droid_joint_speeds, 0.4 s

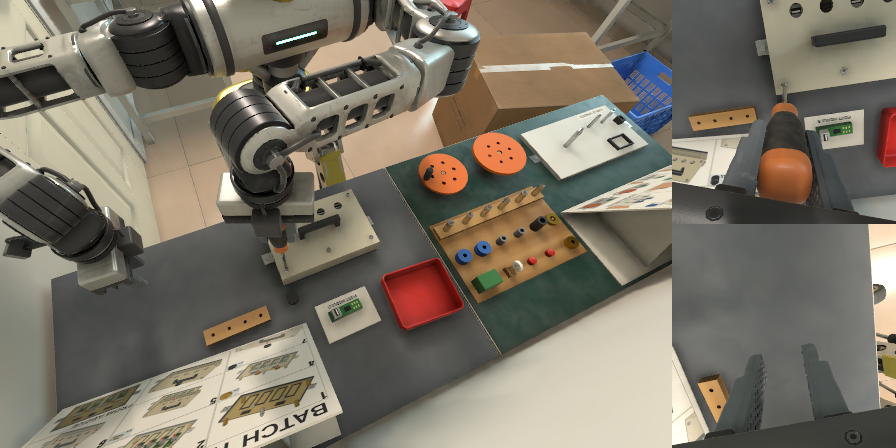R joints 100 97 -98 127 -89 93 -55, 292 -391 912, 0 0 -100, -100 9 0, 30. L joints 102 -17 -84 64 99 -98 -124, 380 -164 1008, 0 0 -100, 45 89 0, 29. Torso joints 359. Base. Camera 607 -212 1451, -40 26 -88, 48 88 5

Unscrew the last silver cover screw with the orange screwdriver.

[0.00, 0.00, 0.00, 0.00, 0.00, 0.00, 0.00, 0.73, 0.03, 0.01, -0.10, 0.03, 0.06, 0.08, 0.96, 0.99, 0.000, 0.000, 0.000, 0.000]
